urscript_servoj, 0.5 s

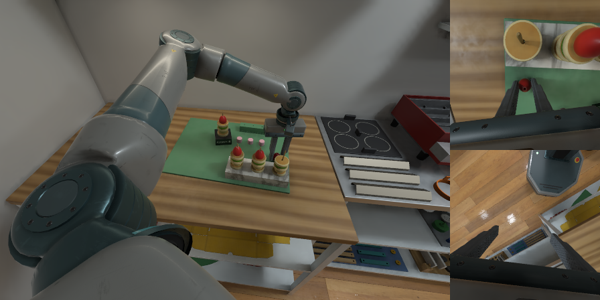R joints 84 47 -57 127 -76 115 -99, 463 -241 238, 0 0 -100, 0 100 0, 128. L joints 100 47 -116 99 -86 70 -84, 617 310 30, 0 0 -100, -72 69 0, 31. Torso joints 670. Base. Head 47 44. Camera 112 61 579, 49 53 -70, 73 -68 0
servoj([1.4580, 0.8219, -0.9928, 2.2091, -1.3262, 2.0111, -1.7222]) # right
rq_move(0) # right
servoj([1.7401, 0.8157, -2.0291, 1.7239, -1.5025, 1.2210, -1.4657]) # left
rq_move(193) # left
set_torso([0.670])
set_base([0.000, 0.000, 0.0000])
set_head([0.8202, 0.7679])

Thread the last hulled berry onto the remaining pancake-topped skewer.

servoj([1.4613, 0.8208, -0.9916, 2.2073, -1.3228, 2.0131, -1.7214]) # right
servoj([1.9433, 0.8338, -1.9771, 1.8739, -1.3682, 1.3791, -1.3650]) # left
rq_move(198) # left
set_torso([0.668])
set_base([0.000, 0.000, -0.0002])
set_head([0.8188, 0.7679])
